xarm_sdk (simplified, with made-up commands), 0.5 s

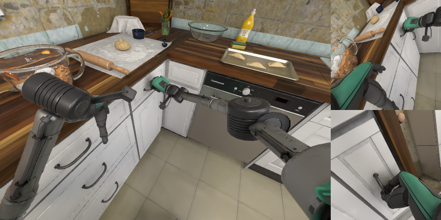R 806 -179 2, 71 12 -69, 54 54 65, 0, tips 15 44 123, 21 51 125, 8 50 124, -13 58 122, -28 49 109. L 470 58 129, 0 0 -100, -100 0 0, 96, tips 15 12 123, 21 -106 124, 4 -106 125, -13 -107 122, -28 -104 102. Camera 172 -28 458, 67 -25 -70, -30 -95 6
right.set_servo_cartesian([806.2, -178.8, 1.6, 136.8, 18.8, 118.4])
right.set_gripper_position(0)
right.move_thumb(15.2, 44.1, 122.7)
right.move_index(20.9, 50.5, 125.0)
right.move_middle(8.1, 50.2, 124.4)
right.move_ring(-13.0, 58.1, 121.7)
right.move_little(-27.5, 49.2, 109.4)
left.set_servo_cartesian([470.1, 57.9, 128.8, 179.9, 0.1, -89.9])
left.set_gripper_position(850)
left.move_thumb(15.1, 12.0, 123.1)
left.move_index(21.1, -105.7, 124.2)
left.move_middle(4.0, -106.2, 125.3)
left.move_ring(-12.5, -106.9, 121.5)
left.move_little(-28.1, -104.4, 102.2)

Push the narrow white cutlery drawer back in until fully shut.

right.set_servo_cartesian([810.3, -172.5, 5.4, 136.7, 18.7, 118.4])
right.move_thumb(21.4, 82.7, 96.9)
right.move_index(19.0, 27.2, 112.2)
right.move_middle(5.1, 40.5, 118.3)
right.move_ring(-11.9, 53.5, 120.5)
left.set_servo_cartesian([469.2, 58.1, 129.5, 179.9, 0.0, -89.8])
